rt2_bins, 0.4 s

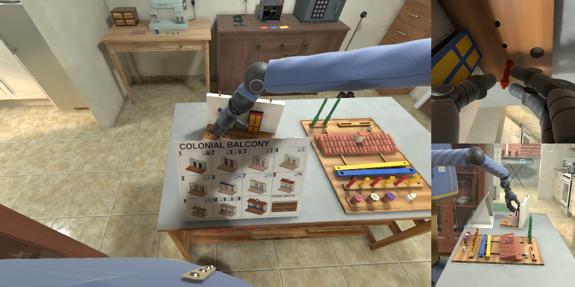R 709 253 869, 25 42 -87, -97 18 -19, 19, tips 0 -22 176, 15 20 178, -15 20 178. Base. Camera 130 27 1482, 60 25 -76, 38 -93 0

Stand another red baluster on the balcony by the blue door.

0 129 95 171 128 128 128 223 128 128 128 128 128 128 128 128 128 128 128 128
